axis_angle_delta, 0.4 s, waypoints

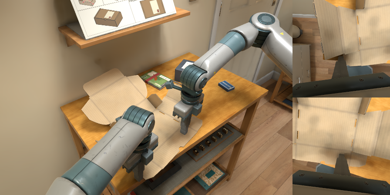R 533 -83 15, 6 -1 -100, 1 -100 1, 0. L 531 182 13, 5 2 -100, 1 -100 -2, 0. Base. Camera 224 455 668, 54 -57 -62, -74 -67 -3

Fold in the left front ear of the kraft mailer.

right position: 0.0 0.1 -0.6; rotation: 0.23 0.87 0.43 0.2
left position: 0.1 -0.7 1.0; rotation: -1.00 0.06 0.00 2.8
base: 0.0 0.0 0.0
